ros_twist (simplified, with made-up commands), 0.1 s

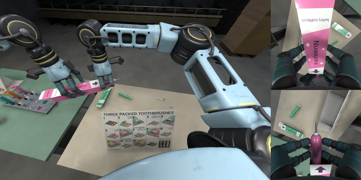R 458 -4 1241, -4 1 -100, -100 1 4, 21, tips 19 -18 109, 19 19 109, -19 19 109, -19 -18 109. L 451 121 1269, -6 -17 -98, 100 -3 -5, 46, tips 19 30 130, 19 -32 131, -19 -31 131, -19 31 131. Base. Head -20 50. Camera 127 -25 1567, 60 -22 -77, -34 -94 0

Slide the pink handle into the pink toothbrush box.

right_twist: {linear: {x: 0.000, y: 0.000, z: 0.000}, angular: {x: 0.00, y: 0.00, z: 0.00}}
right_gripper: {position: 0.029}
right_thumb: {thumb_x: 0.000, thumb_y: -0.026, thumb_z: 0.000}
right_index: {index_x: 0.000, index_y: 0.025, index_z: 0.001}
right_middle: {middle_x: 0.000, middle_y: 0.025, middle_z: 0.002}
right_ring: {ring_x: 0.000, ring_y: -0.025, ring_z: 0.002}
left_twist: {linear: {x: 0.000, y: 0.000, z: 0.000}, angular: {x: 0.00, y: 0.00, z: 0.00}}
left_gripper: {position: 0.031}
left_thumb: {thumb_x: 0.000, thumb_y: 0.000, thumb_z: 0.000}
left_index: {index_x: 0.000, index_y: 0.000, index_z: 0.000}
left_middle: {middle_x: 0.000, middle_y: 0.000, middle_z: 0.000}
left_ring: {ring_x: 0.000, ring_y: 0.000, ring_z: 0.000}
cmd_vel: {linear: {x: 0.000, y: 0.000}, angular: {z: 0.00}}
head: {pan: 0.00, tilt: 0.00}
